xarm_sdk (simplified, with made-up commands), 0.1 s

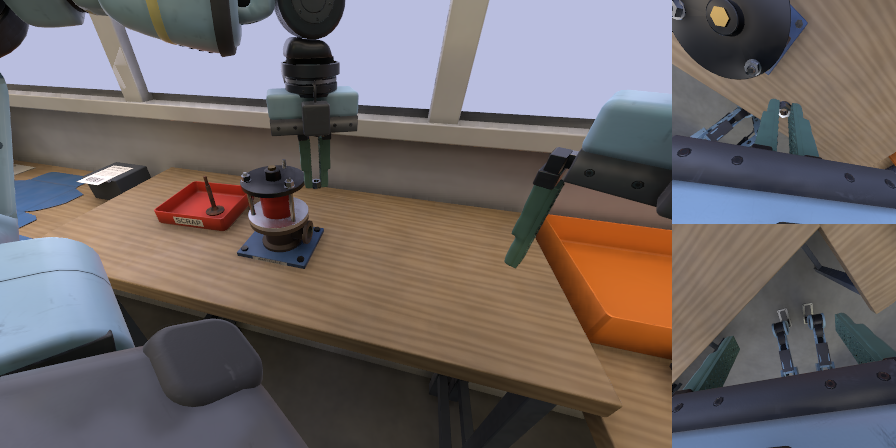R 432 17 207, 0 0 -100, 0 -100 0, 110. L 441 350 176, 0 0 -100, 83 -56 0, 12. Camera 202 62 357, 57 58 -58, 71 -70 0
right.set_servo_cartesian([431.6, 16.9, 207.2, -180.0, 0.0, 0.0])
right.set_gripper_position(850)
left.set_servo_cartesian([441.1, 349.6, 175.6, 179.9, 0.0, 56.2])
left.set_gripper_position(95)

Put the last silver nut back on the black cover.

right.set_servo_cartesian([431.8, 17.1, 206.8, -180.0, 0.0, 0.0])
left.set_servo_cartesian([449.2, 387.8, 196.6, 179.9, 0.0, 83.7])
left.set_gripper_position(3)
